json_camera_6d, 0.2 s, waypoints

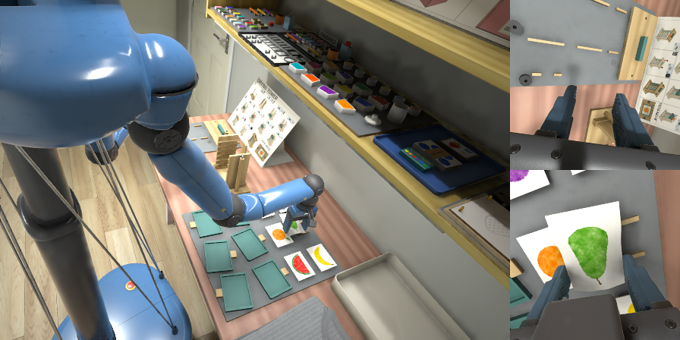R 151 215 1194, -18 74 65, 93 -9 36, 69. L -357 -243 1357, 26 47 84, 86 -51 1, 46. Base. Camera 954, 17 -75 -64
{"right": {"position": [0.151, 0.215, 1.194], "rotation": [-0.328, -0.668, 0.669, 0.928, -0.093, 0.361], "gripper": 0.069}, "left": {"position": [-0.357, -0.243, 1.357], "rotation": [-0.431, -0.721, 0.543, 0.863, -0.505, 0.014], "gripper": 0.046}, "base": [0.000, 0.000, 0.000]}

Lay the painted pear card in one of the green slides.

{"right": {"position": [0.100, 0.216, 1.177], "rotation": [-0.166, -0.690, 0.705, 0.965, 0.033, 0.259], "gripper": 0.068}, "left": {"position": [-0.357, -0.243, 1.357], "rotation": [-0.431, -0.721, 0.543, 0.863, -0.506, 0.013], "gripper": 0.046}, "base": [0.000, 0.000, 0.000]}
